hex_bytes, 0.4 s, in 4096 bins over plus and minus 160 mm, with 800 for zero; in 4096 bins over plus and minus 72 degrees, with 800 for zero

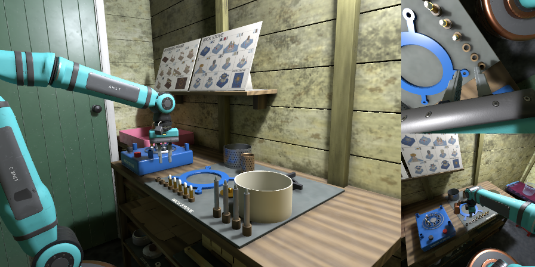R -151 284 992, 0 100 1, -98 0 -18, 26. Camera 391, -1 18 98, 100 4 0

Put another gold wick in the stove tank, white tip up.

A3E7A68DB7FE8077A4C46
